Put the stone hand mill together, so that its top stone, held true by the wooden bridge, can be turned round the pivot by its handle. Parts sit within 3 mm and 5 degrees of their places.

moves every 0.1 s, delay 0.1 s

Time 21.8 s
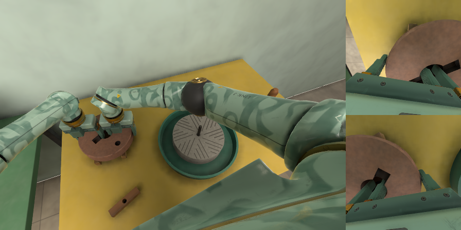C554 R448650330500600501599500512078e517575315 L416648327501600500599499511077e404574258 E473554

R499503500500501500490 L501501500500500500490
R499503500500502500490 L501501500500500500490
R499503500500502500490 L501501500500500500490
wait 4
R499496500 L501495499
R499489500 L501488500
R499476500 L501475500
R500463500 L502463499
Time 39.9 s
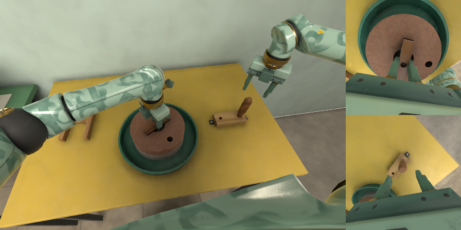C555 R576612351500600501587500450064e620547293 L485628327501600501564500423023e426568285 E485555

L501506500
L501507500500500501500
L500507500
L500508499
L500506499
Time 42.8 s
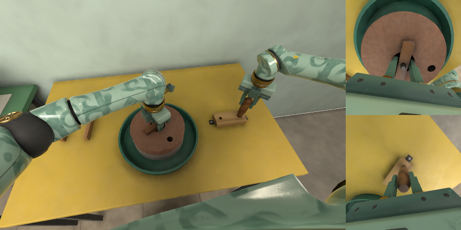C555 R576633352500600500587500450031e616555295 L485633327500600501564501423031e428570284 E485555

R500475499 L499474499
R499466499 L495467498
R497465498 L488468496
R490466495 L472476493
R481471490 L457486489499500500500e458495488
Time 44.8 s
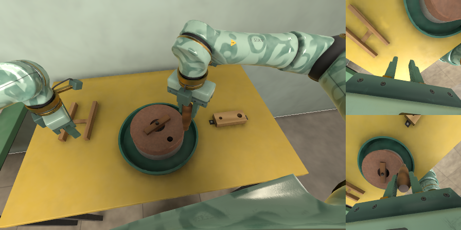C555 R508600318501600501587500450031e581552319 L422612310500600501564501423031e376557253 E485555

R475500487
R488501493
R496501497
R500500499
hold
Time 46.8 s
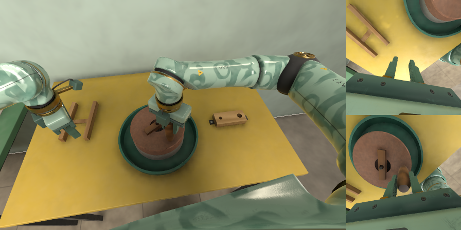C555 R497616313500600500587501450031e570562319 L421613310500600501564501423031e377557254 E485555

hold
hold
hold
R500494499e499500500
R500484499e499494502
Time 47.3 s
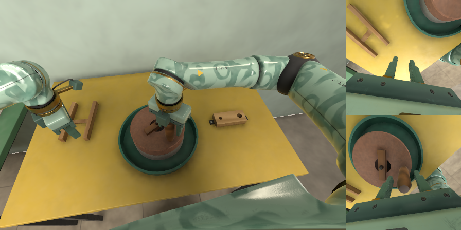C555 R497616313500600500587500450056e570562319 L421613310500600501564501423031e377557254 E485555

R500474499e498487504
R500468500e498481506
R504467501e502481505
R511469502
R523476505
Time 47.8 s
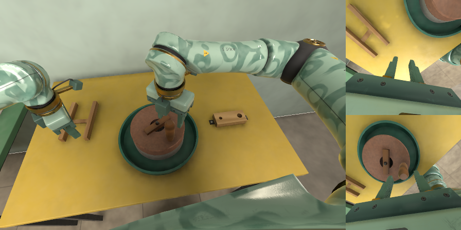C555 R498601314500600501586501450056e570556321 L422613310500600501564501423031e377557253 E485555

R536486509
R545494511
R547497512500500499500
R541498510
R531498507
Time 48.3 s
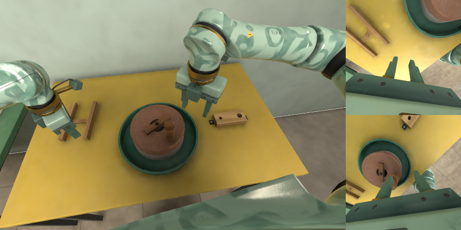C555 R518596319500600501587501450056e588549317 L421613310500600501564501423031e376557253 E485555

R519499505e517500491
hold
R502500500
hold
hold
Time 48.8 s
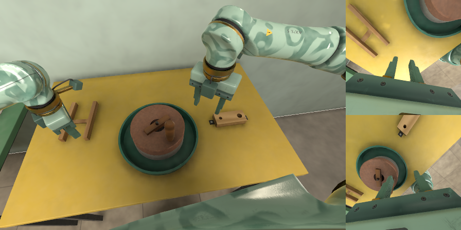C555 R525596321500600500587500450056e597549313 L421613310500600501564501423031e377557253 E485555

hold
hold
hold
hold
hold
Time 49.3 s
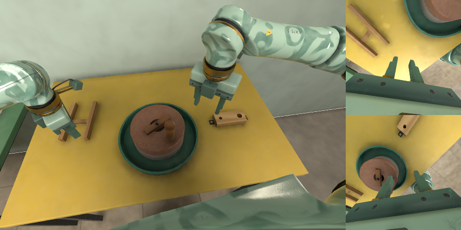C555 R525596321500600501587500450056e597549313 L421613310500600501564501423031e377557253 E485555

done
